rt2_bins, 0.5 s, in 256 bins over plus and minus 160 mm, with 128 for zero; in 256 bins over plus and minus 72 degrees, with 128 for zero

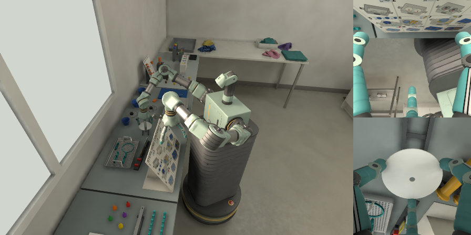R 498 -358 61, 0 0 -100, -76 65 0, 96, tips 0 -54 147, 49 29 146, -50 28 147. L 442 92 344, 0 0 -100, 0 -100 0, 142, tips 0 82 147, 71 -41 147, -71 -41 147. Base. Camera 732 886 1143, -29 -72 -63, -93 36 2

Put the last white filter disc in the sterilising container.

0 129 128 137 128 128 128 109 128 128 128 128 128 128 128 128 128 128 128 128 128 128 128 0 128 128 128 128 128 128 128 128 128 128 128 128
